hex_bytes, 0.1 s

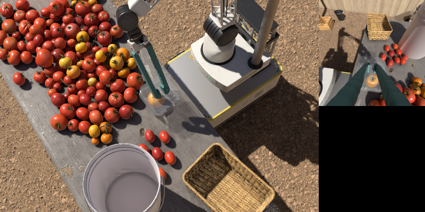R -106 1719 862, 29 86 -42, -82 0 -57, 17. Camera 1895, -6 91 41, 100 7 0

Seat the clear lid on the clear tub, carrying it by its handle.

7F68017FB800800800EFF
